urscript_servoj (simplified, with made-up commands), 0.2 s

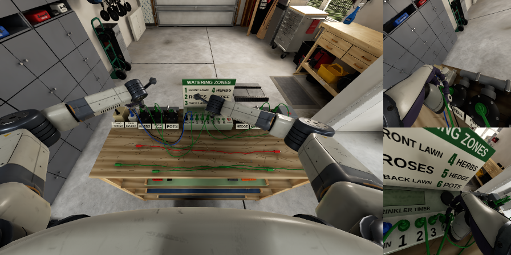R joints 63 28 -81 89 29 -85 101, 624 -132 956, 7 9 -99, 82 -58 1, 0, tips 17 37 104, 20 56 106, 6 45 63, -10 42 56, -22 42 51. L joints 72 42 -85 88 39 -84 104, 647 285 1004, 10 -6 -99, -62 -78 -1, 0, tips 18 -41 103, 21 -52 104, 6 -45 63, -10 -43 56, -22 -42 51. Torso joints 814. Base. Head 0 53. Camera 116 -2 1518, 61 0 -80, 0 -100 0
right: servoj([1.0972, 0.4896, -1.4105, 1.5566, 0.4975, -1.4777, 1.7570])
right: rq_move(255)
right: set_thumb([0.017, 0.037, 0.104])
right: set_index([0.020, 0.056, 0.106])
right: set_middle([0.006, 0.045, 0.063])
right: set_ring([-0.010, 0.042, 0.056])
right: set_little([-0.022, 0.042, 0.051])
left: servoj([1.2606, 0.7383, -1.4778, 1.5333, 0.6825, -1.4621, 1.8178])
left: rq_move(255)
left: set_thumb([0.018, -0.041, 0.103])
left: set_index([0.021, -0.052, 0.104])
left: set_middle([0.006, -0.045, 0.063])
left: set_ring([-0.010, -0.043, 0.056])
left: set_little([-0.022, -0.042, 0.051])
set_torso([0.814])
set_base([0.000, 0.000, 0.0000])
set_head([-0.0014, 0.9256])

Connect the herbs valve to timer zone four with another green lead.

right: servoj([1.0844, 0.4755, -1.4211, 1.5206, 0.4993, -1.4596, 1.7511])
right: set_thumb([0.020, 0.050, 0.099])
right: set_index([0.021, 0.043, 0.100])
right: set_middle([0.006, 0.045, 0.064])
right: set_ring([-0.011, 0.042, 0.056])
right: set_little([-0.021, 0.041, 0.052])
left: servoj([1.2539, 0.7338, -1.4794, 1.5098, 0.6879, -1.4528, 1.8062])
left: rq_move(254)
left: set_thumb([0.018, -0.046, 0.102])
left: set_index([0.020, -0.049, 0.104])
left: set_middle([0.006, -0.045, 0.064])
left: set_ring([-0.011, -0.043, 0.056])
left: set_little([-0.021, -0.041, 0.051])
set_torso([0.813])
set_base([0.000, 0.000, 0.0002])
